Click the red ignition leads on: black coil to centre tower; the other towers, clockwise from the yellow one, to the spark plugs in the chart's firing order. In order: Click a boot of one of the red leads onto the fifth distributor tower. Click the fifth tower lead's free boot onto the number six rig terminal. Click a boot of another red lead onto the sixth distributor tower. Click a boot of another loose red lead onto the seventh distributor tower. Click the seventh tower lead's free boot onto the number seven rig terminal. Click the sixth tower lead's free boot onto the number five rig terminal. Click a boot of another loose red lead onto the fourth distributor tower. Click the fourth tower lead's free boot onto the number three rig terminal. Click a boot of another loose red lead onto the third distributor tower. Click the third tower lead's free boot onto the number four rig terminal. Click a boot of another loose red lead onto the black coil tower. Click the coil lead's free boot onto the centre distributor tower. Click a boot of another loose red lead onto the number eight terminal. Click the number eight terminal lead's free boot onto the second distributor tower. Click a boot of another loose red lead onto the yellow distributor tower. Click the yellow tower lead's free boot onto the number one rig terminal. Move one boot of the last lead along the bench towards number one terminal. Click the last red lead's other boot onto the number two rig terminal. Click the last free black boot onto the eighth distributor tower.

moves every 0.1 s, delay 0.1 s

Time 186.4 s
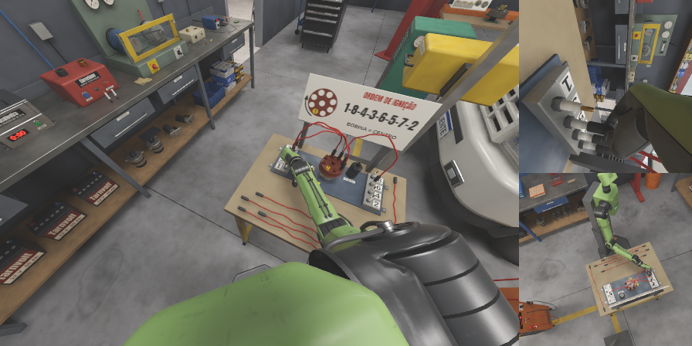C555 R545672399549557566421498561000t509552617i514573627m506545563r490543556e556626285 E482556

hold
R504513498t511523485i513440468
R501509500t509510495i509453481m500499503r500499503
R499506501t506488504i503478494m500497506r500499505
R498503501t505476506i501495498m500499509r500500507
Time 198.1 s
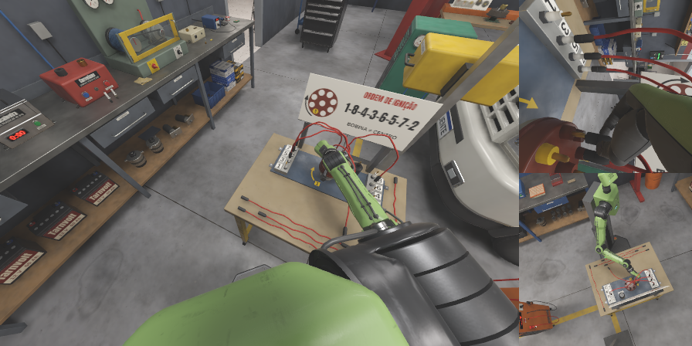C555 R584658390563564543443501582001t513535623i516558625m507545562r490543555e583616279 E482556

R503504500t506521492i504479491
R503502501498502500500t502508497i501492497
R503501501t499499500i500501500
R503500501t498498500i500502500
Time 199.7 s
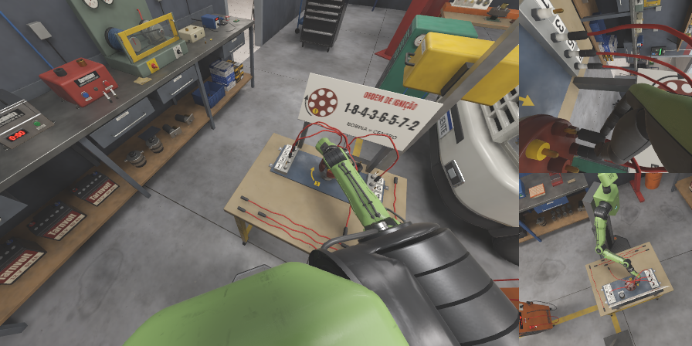C556 R585655389565565540446502584004t514533625i516560625m507544574r490540566e584615280 E482556

Rt502518493i503479492m500500497r500500497
R500500501t503520492i504476491
Rt502521491i504477490m500500497r500500497
R501503500t502522491m500500497r500500497
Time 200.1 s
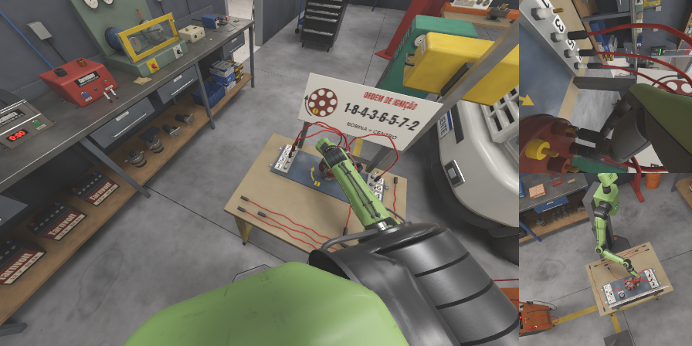C556 R585655389565564541446502584000t515536624i516558625m507544572r490540564e584615280 E482556

R502506499t503523491i504477490m500500497
R504510497t503527488i502472486m500500497r500500497
R505513496499499500500t505531485i505468483m500500497r500501497
R507515495t507535481i508465479m500500497
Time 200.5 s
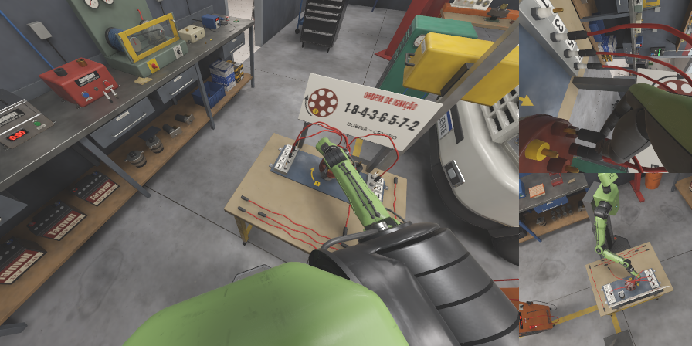C555 R585655390564564541445501584000t514536624i516558625m507544568r490540561e584615280 E482556

R509517494t507539478i509461476m500500497r500501497
R510520493t508542474i510457471m500500497
R512522491497500500500t508541475m500500497r500501498
R513522491m500501498
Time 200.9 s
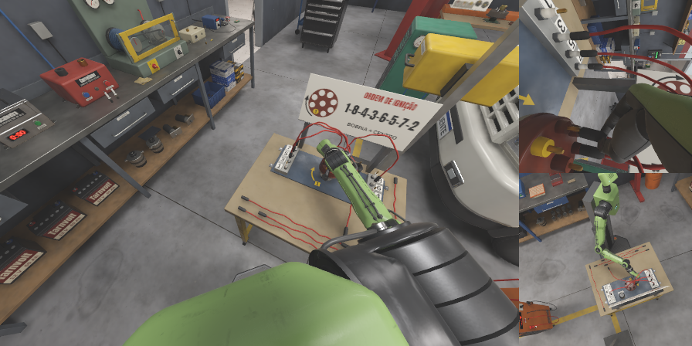C555 R586656389564564544444500583000t512540622i515562626m507544565r490542557e586615279 E482556

R512522492t510534478r500501499
R510519495
Rt509527482i512444469
hold
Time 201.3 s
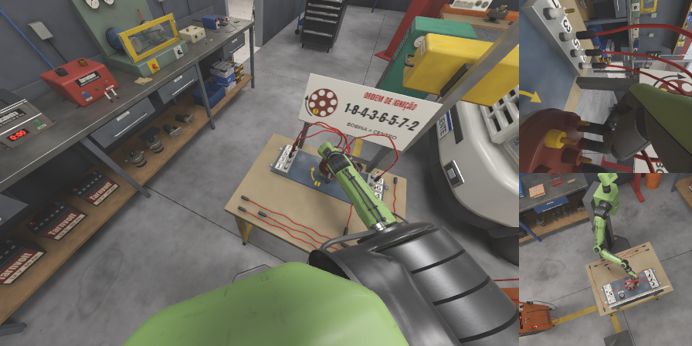C555 R588658388563564545443499582000t511551618i514572627m507545563r490543556e588615277 E482556

hold
hold
hold
hold
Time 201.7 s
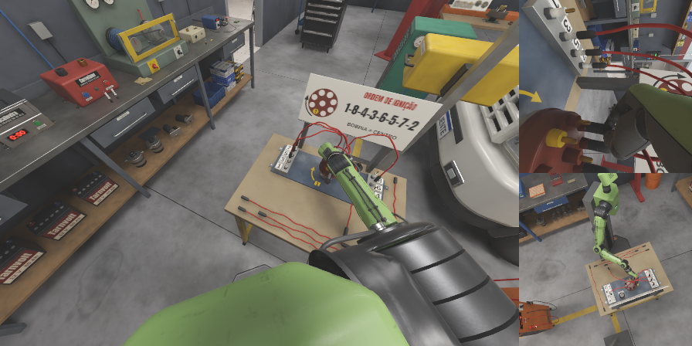C555 R588658388563564545443498582000t511552617i514573626m507545563r490543556e588615277 E482556

R505512498t507518489i508456483
R502508500t502505498i502486498
R499505501t500499500i500501500
R498503502t500499500i500503500
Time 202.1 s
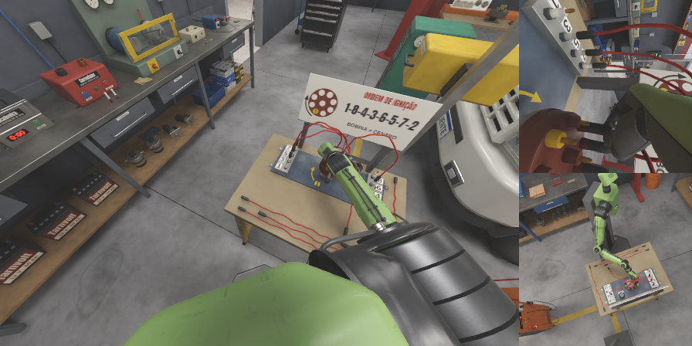C555 R587658387563564544443499582000t511550618i514572627m507545563r490543556e587615277 E482556

R498501502t500498500i500504500
R496498501t501495500i500504499m500500501r500500501
R489494497500499501500t503483504i501500499m500499505r500498505
R481491492500499503500t505478505i501495499m500499506r500499505
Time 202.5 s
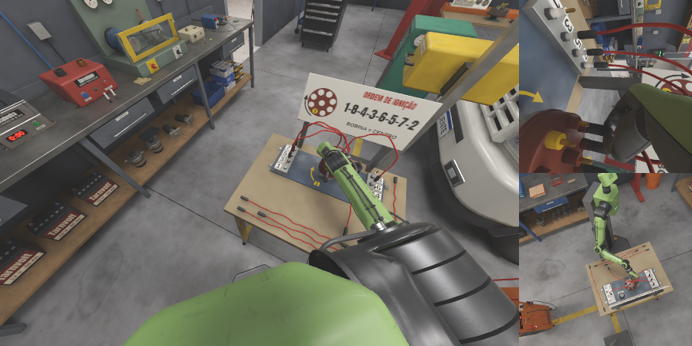C556 R586658387564564542444501583000t510546618i514577626m507545563r490543556e585615277 E482556

R476492491501502508500t504484505i501492500m499500506r500499505
R475497493501506513500i500493500m499500506r500499505
R475502496501508517500i500496500m500499504r500499505
R475504498501509519500m500499504
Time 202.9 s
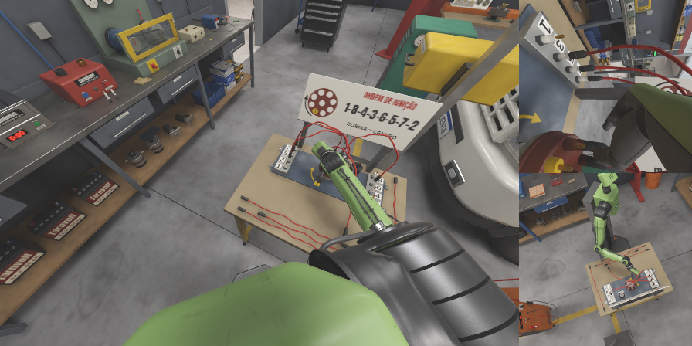C556 R577656384558571541447495585016t514526624i515570626m506544570r490541562e584617275 E482556

R473508498501510520500m500500502
R470511495501509521500i500499500
R466514489501508522500
R462514481501506522500i500498500
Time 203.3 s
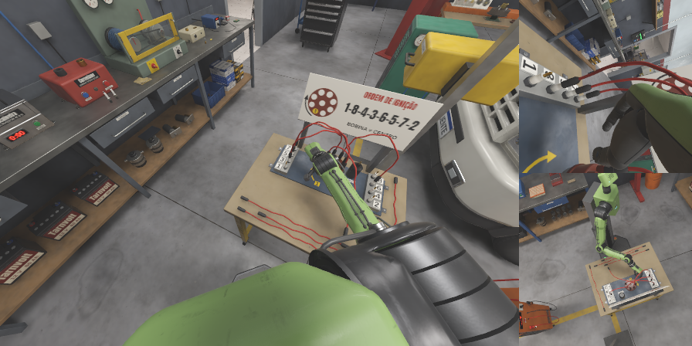C556 R565659383541584535463480591015t514526624i515569626m506543574r490540566e578621274 E482556

R459507475500505521500t501506499i501493499
R458499470499505519500t501500500i500498500
R458492466498505519500t501508498i501491498m500500499r500500499
R459488464498505519500t500500501i499500500m500500501r500500501
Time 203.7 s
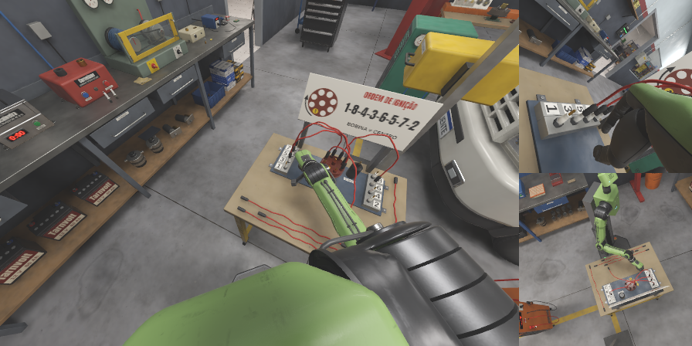C556 R547662373516593533478471593010t515529624i516564625m506544574r490540566e573625266 E482556

R460483462497506520500t500509498i501491497m500500499r500500499
R462479460497507521500t499498501i499503501m500500501r500500501
R464475457496508522500
R467473456496508522500t500495501
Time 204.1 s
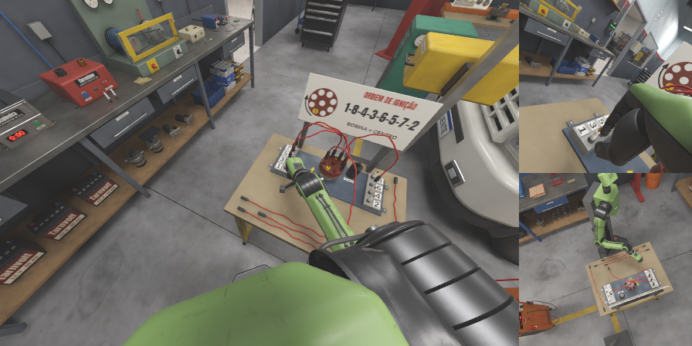C556 R530655358492595530495470595002t515534623i516559624m506544573r490540565e569628255 E482556

R472470457496509521500
R477470460496509520500
R482472465496508518500
R487477471497507515500
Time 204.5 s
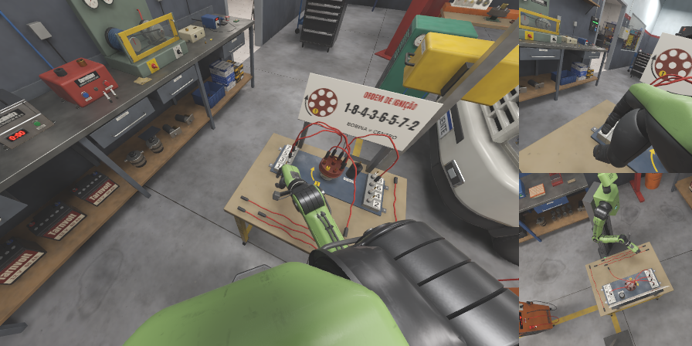C556 R518642340467590527516477596009t515529624i515564626m506544574r490540566e564629242 E482556

R492486483498504509500
hold
hold
hold
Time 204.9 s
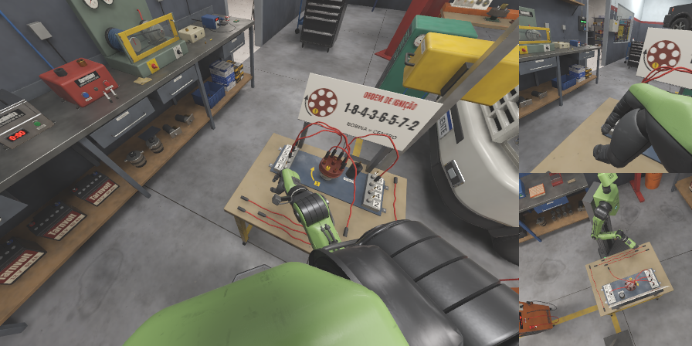C555 R514636333456585527525482595009t515529624i515564626m506544574r490540566e561629235 E482556

hold
hold
B500500495
R500500500 B500500482
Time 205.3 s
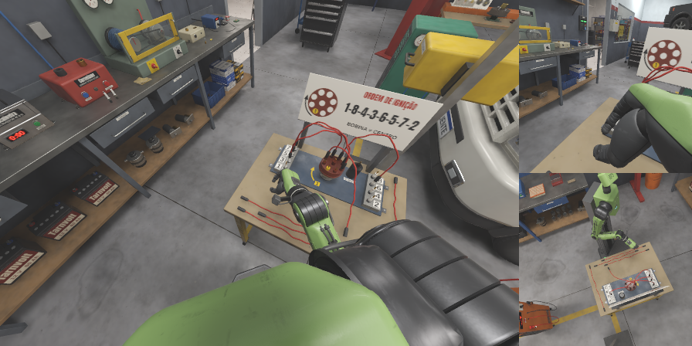C556 R514636333456585527525483595009t515529624i515564626m506544574r490540566e560629235 E482556

B500500468
R501500499 B500500464
B500500473
B500500487
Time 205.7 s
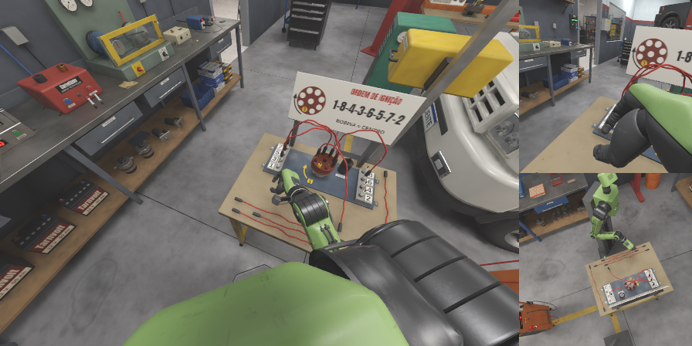C556 R514636332456585527525483595009t515529624i515564626m506544574r490540566e561629235 E482556

R499500501 B498500489
B495500480
B493500464
R502499498 B491500452
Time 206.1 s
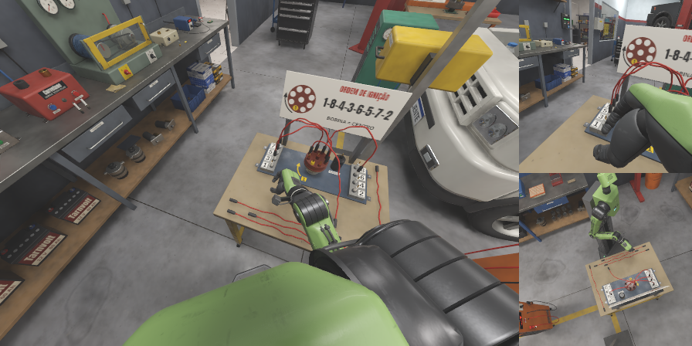C556 R514636332456586527525483595009t515529624i515564626m506544575r490540566e561629234 E482556

B489501442
B487501434
B486501427
R500500499 B485501423
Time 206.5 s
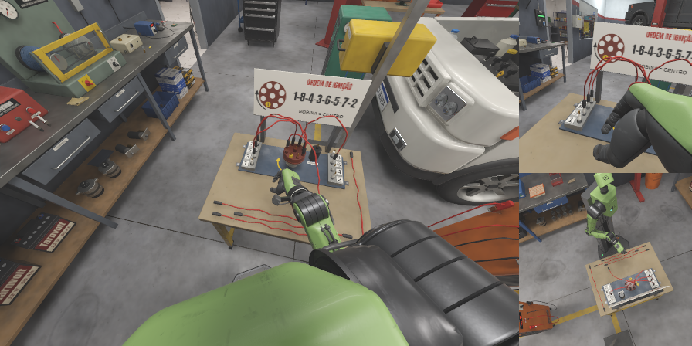C556 R514636332456586527525483595009t515529624i515564626m506544575r490540566e561629235 E482556

B485501420
B485501421
B485501423
B486501428
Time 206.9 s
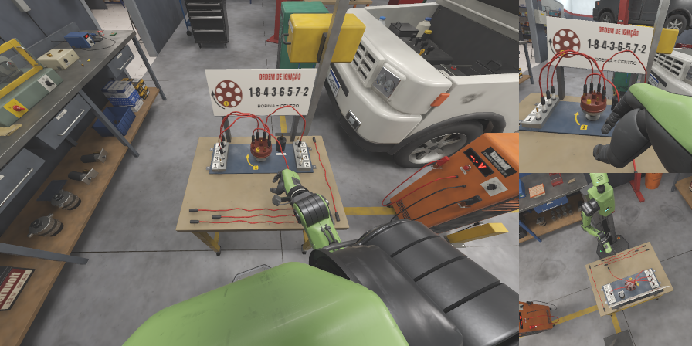C556 R514636332456585527525483595009t515529624i515564626m506544575r490540566e561629235 E482556

B487501434
B489501442
B491501453
B493500465
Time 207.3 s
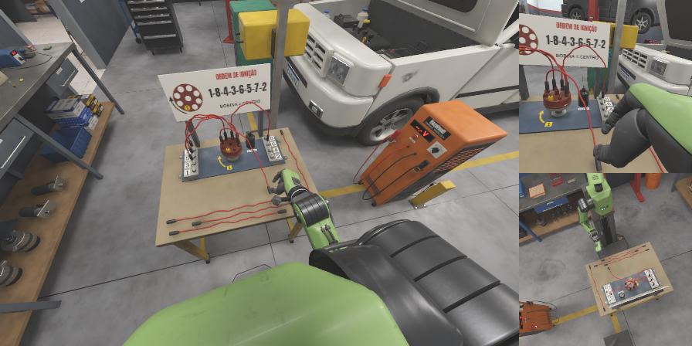C556 R514636332456585527525482595009t515529624i515564626m506544575r490540566e561629235 E482556

R499500502 B495500478
B498500489
R498500501
hold
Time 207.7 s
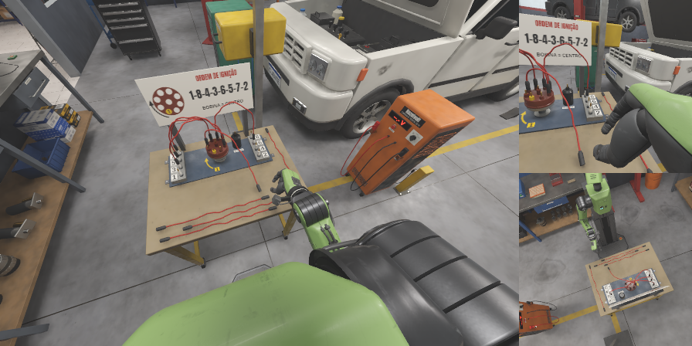C555 R514636333456585527525482595009t515529624i515564626m506544575r490540566e561629235 E482556

hold
hold
hold
R500501500
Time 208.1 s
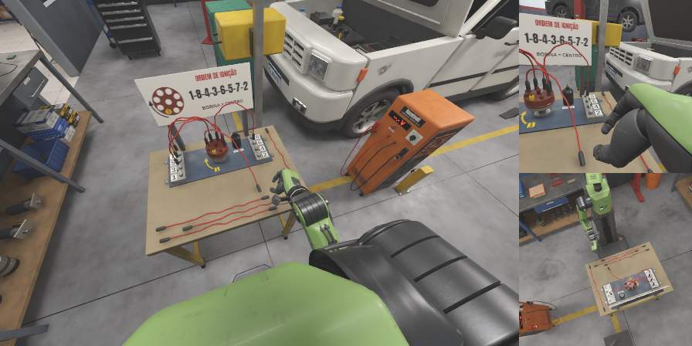C556 R514636332456585527525483595009t515529624i515564626m506544575r490540566e560629235 E482556

R500505500e500505500
R500510500e500511500
R500515500e500517500
R500520500e499520500
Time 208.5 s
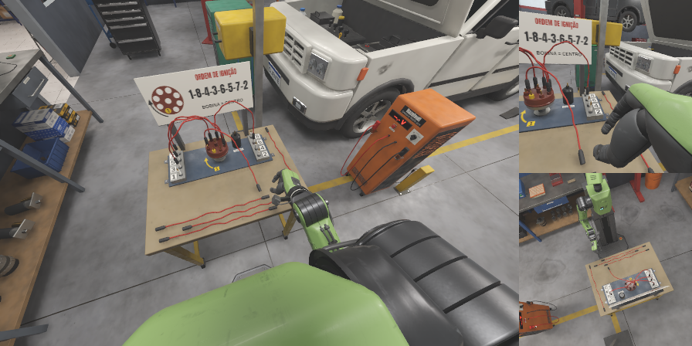C556 R514636333456586527525483595009t515529624i515564626m506544575r490540566e561630235 E482556

R500525500e500522498
R499528500e500522497
R499525500e499522498
R500524499e500522499
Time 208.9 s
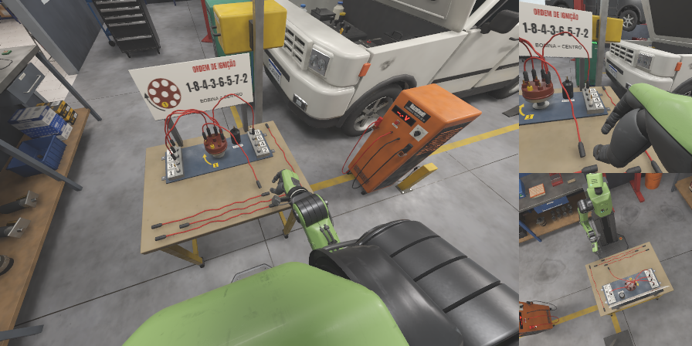C556 R514637333456585527525483595009t515529624i515564626m506544575r490540566e560630234 E482556

R500522500e500522500
R500522500e500522500
R500520500e500522501
R500521500e500522500
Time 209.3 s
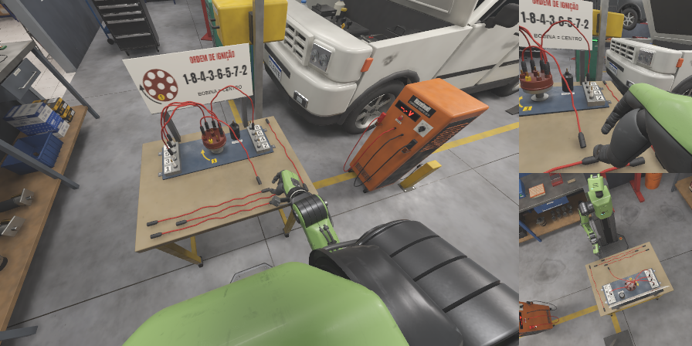C556 R514638333456585527525483595009t515529624i515564626m506544575r490540566e560630234 E482556

R500522500e500522500
R500522500e499522500
R500522500e499522500
R499521500e499522500
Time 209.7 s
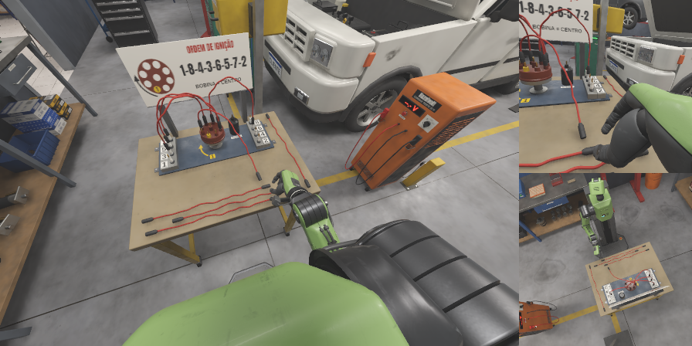C556 R514638333456585527525483595009t515529624i515564626m506544575r490540566e561630234 E482556

R499521500e499522500
R500521500e500522500
R500521500e501522500
R500522500e500522500
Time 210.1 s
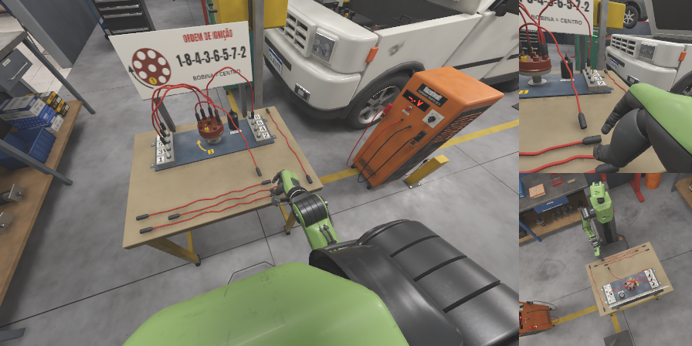C556 R514637333456585527525483595009t515529624i515564626m506544575r490540566e560629234 E482556

R500520500e500522500
R500517500e500522502
R500512500e499518502
Re499510501
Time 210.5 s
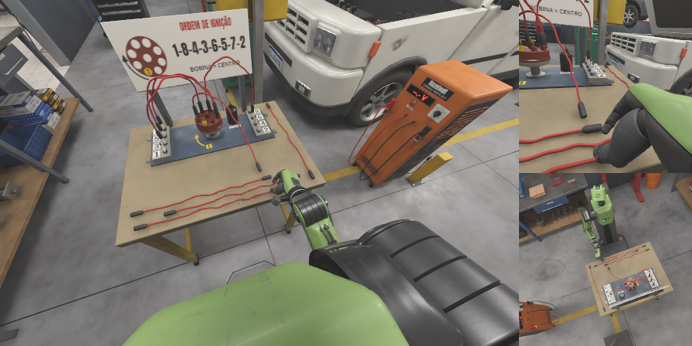C556 R514637333456585527525483595009t515529624i515564626m506544575r490540566e560629235 E482556

hold
hold
hold
hold
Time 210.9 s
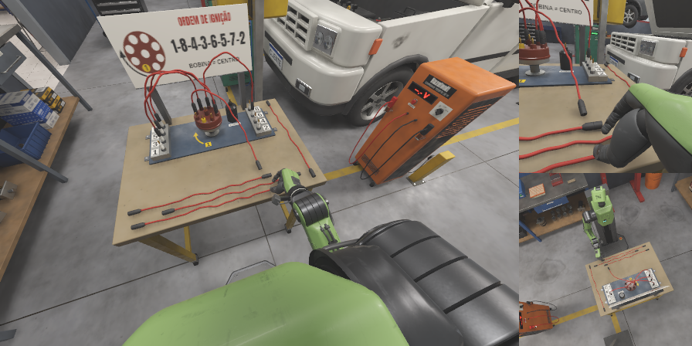C556 R514636333456585527525482595009t515529624i515564626m506544575r490540566e560629235 E482556

R495498513502501502500
R490494527504501503500
R486490536505502504500
R486489536504502504500
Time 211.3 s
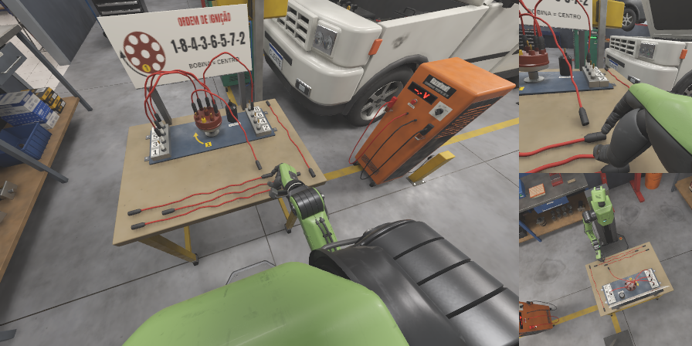C556 R511634340454583531526480594009t515529624i515564626m506544575r490540566e557631240 E482556

R487489531504501504500
R490490526504501503500
R492491521503501503500
R493492517503501503500
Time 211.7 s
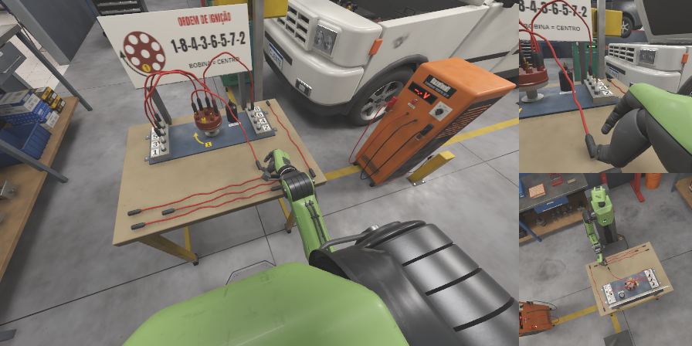C556 R506630353450579536529476593009t515529624i515564626m506544575r490540566e550633251 E482556

R496495510
hold
hold
hold
